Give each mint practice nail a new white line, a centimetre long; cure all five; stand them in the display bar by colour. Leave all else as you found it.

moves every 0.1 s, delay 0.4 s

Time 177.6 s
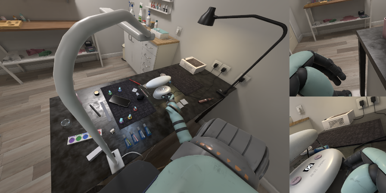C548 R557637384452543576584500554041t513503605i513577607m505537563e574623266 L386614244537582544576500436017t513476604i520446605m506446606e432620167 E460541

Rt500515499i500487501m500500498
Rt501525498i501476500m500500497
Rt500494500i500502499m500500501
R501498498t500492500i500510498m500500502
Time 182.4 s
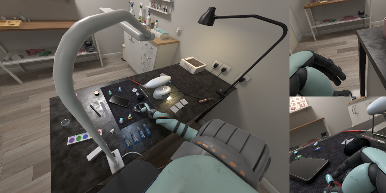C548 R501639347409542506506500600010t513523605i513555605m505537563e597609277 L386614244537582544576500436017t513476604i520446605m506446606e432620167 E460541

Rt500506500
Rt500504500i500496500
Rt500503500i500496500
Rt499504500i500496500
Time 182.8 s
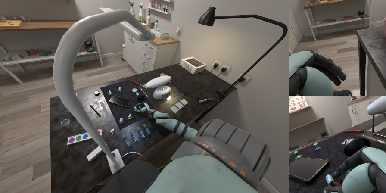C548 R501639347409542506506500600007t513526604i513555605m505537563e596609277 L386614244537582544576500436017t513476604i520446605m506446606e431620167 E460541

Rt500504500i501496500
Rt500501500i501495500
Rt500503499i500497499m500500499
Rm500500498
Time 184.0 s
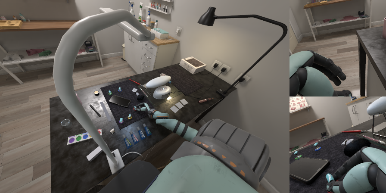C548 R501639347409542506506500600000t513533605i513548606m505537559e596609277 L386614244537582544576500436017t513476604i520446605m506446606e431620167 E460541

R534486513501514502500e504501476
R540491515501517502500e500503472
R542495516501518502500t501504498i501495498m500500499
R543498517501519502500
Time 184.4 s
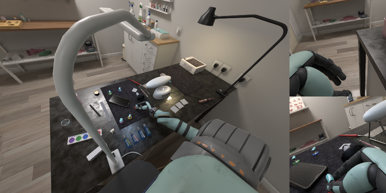C548 R504634348410542510511500599000t512533605i513548606m505537559e598608276 L386614244537582544576500436017t513476604i520446605m506446606e432620167 E460541

R542499517501519501500
R542500516501519501500
R542500516501519502500
R542501517501519502500e479512487
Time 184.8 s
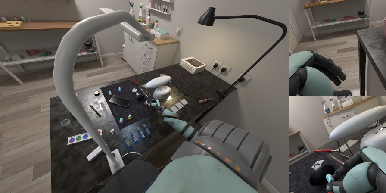C548 R519631355413539529532500595000t512533605i513548606m505537559e598609265 L386614244537582544577500436017t513476604i520446605m506446606e431620167 E460541

R541503516501519501500e478513492
R538506515501518501500e476514494
R533509514501516502500
R525508510501512501500
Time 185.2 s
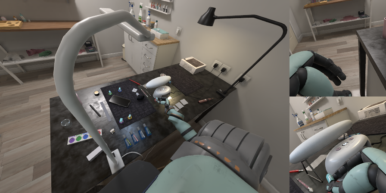C548 R540631365425537555559500580000t513532604i513548606m505537559e592613256 L386615244537582544576500436017t513476604i520446605m506446606e432620167 E460541

R517506506501508500500
R509503503
R503501501500502500500
hold
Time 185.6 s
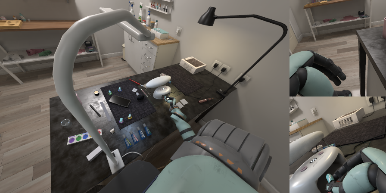C548 R556634372440534572577500564000t513532604i514548605m505537559e583618254 L386614244537582544576500436017t513476604i520446605m506446606e431620167 E460541

hold
R495499505
R491500510500501500500
R490501512
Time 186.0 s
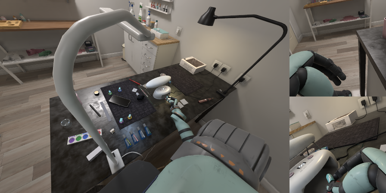C548 R560636373444534575580500560000t513532604i514548605m505537559e579620254 L386614244537582544576500436017t513476604i520446605m506446606e431620167 E460541

R490499512
R491498511
R494499509
R496500506
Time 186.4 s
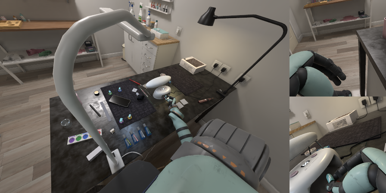C548 R557636376444534576581500559000t513532604i514548605m505537559e577621257 L386614244537582544577500436017t513476604i520446605m506446606e431620167 E460541

R498501503
R499501501
hold
hold
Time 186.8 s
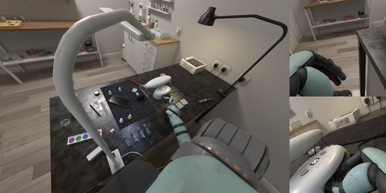C548 R553637381445534576581500559000t513532604i514548605m505537559e573623262 L386614244537582544576500436017t513476604i520446605m506446606e432620167 E460541

Rt501503499i501497499
Rt500501500i500499500
Rt500499500i500501500
Rt500499500
Rt500498500i500502500
Rt500497500i500503500
Rt500495500i499504500m500500501
Rm500500502
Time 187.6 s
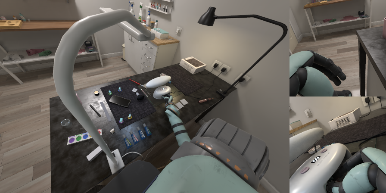C548 R553637382445534576581500559000t513531605i514549606m505537559e572623263 L386614244537582544576500436017t513476604i520446605m506446606e432620167 E460541

hold
Rm500500502
Rm500500502
hold
R501498499
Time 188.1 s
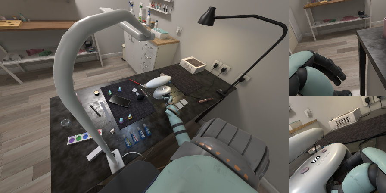C548 R553637382445534576581500559005t513527605i513553606m505537560e572623262 L386614244537582544576500436017t513476604i520446605m506446606e431620167 E460541

R506497492e509496493
R512497484
R515496480
R514495481
R509496488
hold
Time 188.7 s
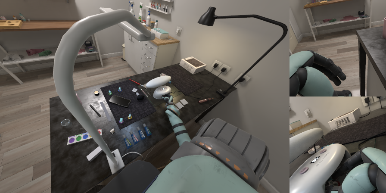C548 R554637380445534576581500559006t513526605i513553606m505537562e574623261 L386614244537582544576500436017t513476604i520446605m506446606e432620167 E460541

hold
R500499500
hold
Re490504498
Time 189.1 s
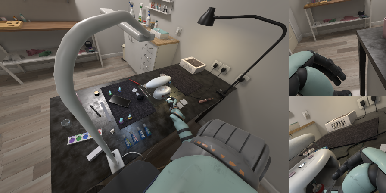C547 R559636374445534576581500559006t513526605i513553606m505537562e578621254 L386615244537582544577500436017t513476604i520446605m506446606e431620168 E460541

Re479508497
Re474508497
Re473507498
Re474506499
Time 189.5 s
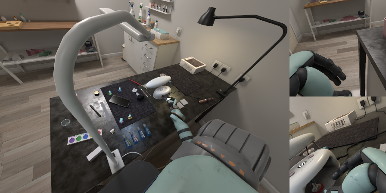C548 R559636373445534576581500559006t513526605i513553606m505537562e578621254 L386615244537582544576500436017t513476604i520446605m506446606e432620167 E460541

R501499499e475505500
Re484503500
hold
hold
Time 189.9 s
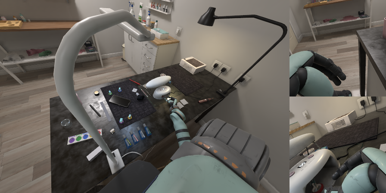C548 R559636373444534576581500559006t513526605i513553606m505537562e568624253 L386614244537582544576500436017t513476604i520446605m506446606e432620167 E460541

hold
R492495493500495500500t500497500i500502500
R483491486500490500500
R477491481500486499500
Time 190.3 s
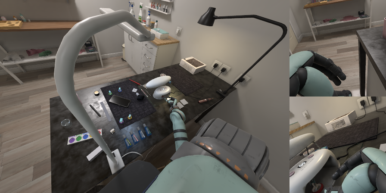C548 R559636373444534576581500559006t513526605i513553606m505537562e561625253 L386615244537582544577500436017t513476604i520446605m506446606e432620167 E460541

R473492479500483499500
R472495478499483499500
R471496477499482499500
R470497477499482499500
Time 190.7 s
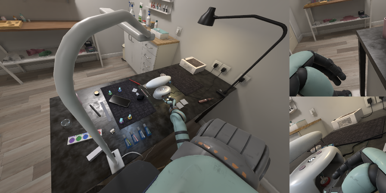C548 R554634369438535570575500567010t513523605i513555606m505537562e565624250 L386614244537582544576500436017t513476604i520446605m506446606e432620167 E460541

R471498477499482499500
R471498477500482499500
R471499477500482499500
R470498477499482499500
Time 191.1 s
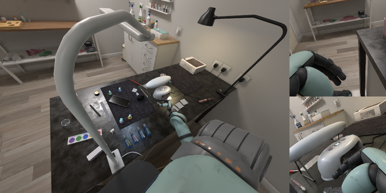C548 R540633359423537552556499583010t513523605i513555606m505537562e579619246 L386615244537582544576500436017t513476604i520446605m506446606e432620167 E460541

R470498477499482499500
R471499477499482499500
R471499477499482499500
R472499479499483499500
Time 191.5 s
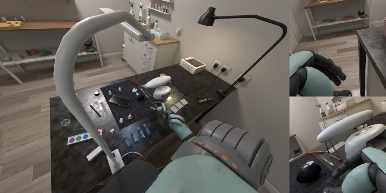C548 R527632349413539531533498594010t513523605i513555606m505537562e591613248 L386615244537582544576500436017t513476604i520446605m506446606e431620168 E460541

R474499481499485499500
R480499484499488499500
R486499489499491499500
R493498494500495500500
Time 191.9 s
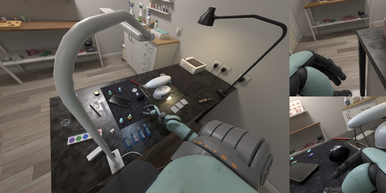C548 R513633338409541507508499600010t513523605i513555606m505537562e600607257 L386615244537582544576500436017t513476604i520446605m506446606e431620167 E460541

hold
hold
hold
R492504498
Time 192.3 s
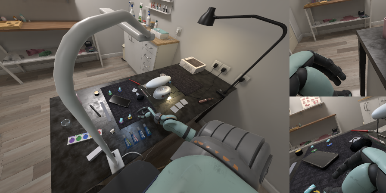C548 R505633332410542493492500600010t513523605i513555606m505537562e603605266 L386615244537582544576500436017t513476604i520446605m506446606e432620167 E460541

R484510497500499500500
R481511497
R481510497
R484506497
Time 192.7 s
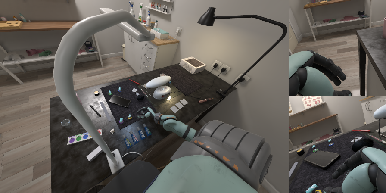C548 R505633332410542492492500600010t513523605i513555606m505537562e604604267 L386615244537582544577500436017t513476604i520446605m506446606e431620167 E460541

R488503497
R491501498
R494500499
R497499500
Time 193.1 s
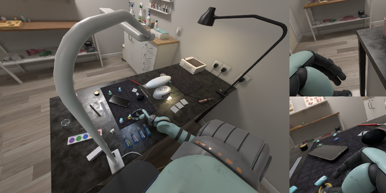C548 R497638331410542492491500600010t513523605i513555606m505537562e596611266 L386615244537582544576500436017t513476604i520446605m506446606e432620167 E460541

hold
hold
hold
R501498499t500506500i501494500
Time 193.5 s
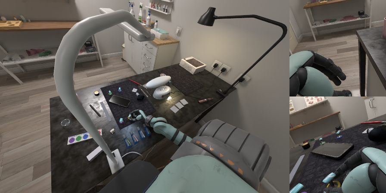C548 R493639330410542492491500600010t513523605i513555606m505537562e592614265 L386614244537582544577500436017t513476604i520446605m506446606e432620167 E460541

hold
R501498500t500506500i501493500
Rt500505500i500493500
Rt500505500i500494500
Rt500505500i501494499
Rt500504498i501494498
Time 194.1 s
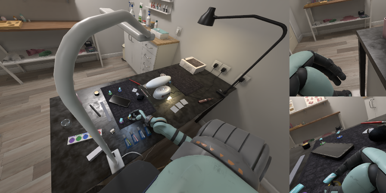C548 R493639330410542492491500600005t513527605i514551606m505537562e592614265 L386614244537582544576500436017t513476604i520446605m506446606e432620167 E460541

Rm500500498
Rm500500497
Ri500496499
Rm500500498
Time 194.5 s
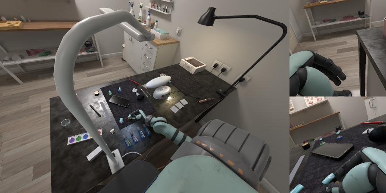C548 R493639331410542492491500600000t513530605i514546606m505537562e592614265 L386614244537582544576500436017t513476604i520446605m506446606e432620167 E460541

hold
hold
hold
R504489501500501500500
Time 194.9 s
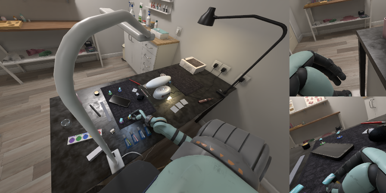C548 R493639331410542492491500600000t513530604i514545606m505537560e592614265 L386614244537582544576500436017t513476604i520446605m506446606e432620167 E460541

R509480504500504500500
R520478510500509500500
R531479517501514501500
R537484521501517502500
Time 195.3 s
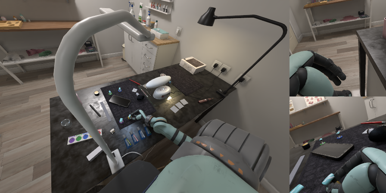C548 R493639331410542492491500600000t513530604i514545606m505537559e592614265 L386614244537582544576500436017t513476604i520446605m506446606e432620167 E460541

R539490522501519502500
R540495523501519501500
R539497523501519501500
R539499523501520501500
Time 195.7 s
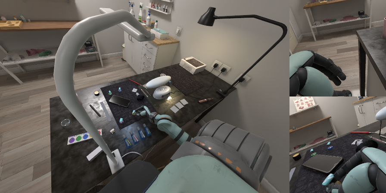C548 R501630336409542503503500600000t513530604i514545606m505537559e592614258 L386614244537582544576500436017t513476604i520446605m506446606e432620167 E460541

R539500523501520501500
R539500523501519502500
R539499523501519502500e474510497
R539500523501520501500e471511501
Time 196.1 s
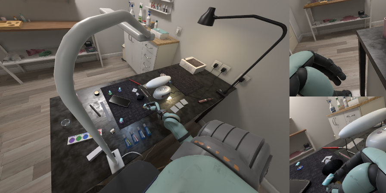C548 R518627347413540528530499595000t512530604i514545606m505537559e586615249 L386615244537582544577500436017t513476604i520446605m506446606e432620167 E460541

R539501523501520501500
R538504523501520501500e470511510
R537507523501519501500e477509515
R535511522500518501500e483507516
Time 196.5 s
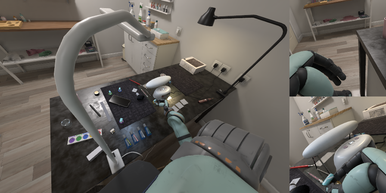C548 R536628358423537552556499583000t512530604i514545606m505537559e577619245 L386615244537582544577500436017t513476604i520446605m506446606e432620168 E460541

R531515519500516501500e484506516
R522515514501512501500e484505513
R514511509501508500500e487504509
R507505504500505500500t502504499e492502505
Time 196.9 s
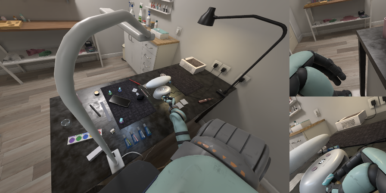C548 R551629368438535570575499566000t512530604i514545606m505537559e567623249 L386615244537582544577500436017t513476604i520446605m506446606e432620167 E460541

hold
hold
hold
R498500506
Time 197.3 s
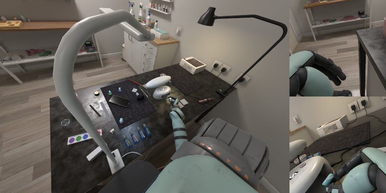C548 R564636376453534582587500550000t512530604i514545606m505537559e562625255 L386614244537582544577500436017t513476604i520446605m506446606e432620167 E460541

R496501513
R495501514
R494500513500501499500
R494499511
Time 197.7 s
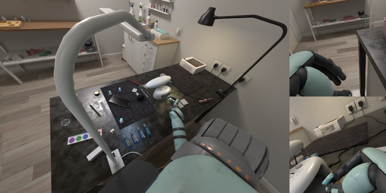C548 R564636376455534582588500548000t513530604i514545606m505537559e561625255 L386614244537582544577500436017t513476604i520446605m506446606e432620167 E460541

R495499509500500500500
R497500506
R498501503
hold
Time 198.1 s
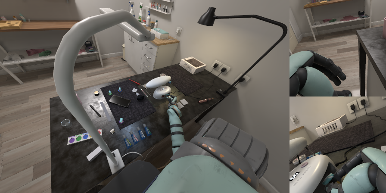C548 R562637382456534583588500547000t514530604i514545606m505537559e558626261 L386614244537582544576500436017t513476604i520446605m506446606e432620167 E460541

R500500500
hold
hold
Rt499503499i500497499
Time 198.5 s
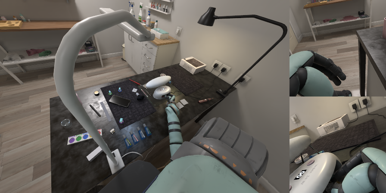C548 R560638385455534583588500548000t514530604i514545606m505537559e556627264 L386614244537582544576500436017t513476604i520446605m506446606e432620167 E460541

Rt500501500i500499500
Rt500499500i500501500
Rt500499500i500501500
Rt500498500i500502500
Rt500498499i499504500
Rt499495500i498512501m500500501
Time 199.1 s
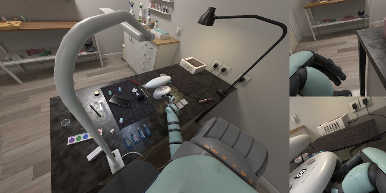C548 R560638385456534583588500547000t514529604i514545606m505537559e556627265 L386615244537582544576500436017t513476604i520446605m506446606e432620167 E460541

Rt499494500i498514499m500500502
Rt499497500i499510499m500500503
Rt499501500i500502498
Rt499504500
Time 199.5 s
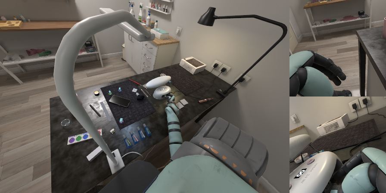C548 R560638385456534583588500547001t514526605i514544606m505537559e556627265 L386614244537582544576500436017t513476604i520446605m506446606e432620167 E460541

Rm500500501
R502498498t500502500i500499500
R505497491
R509497484
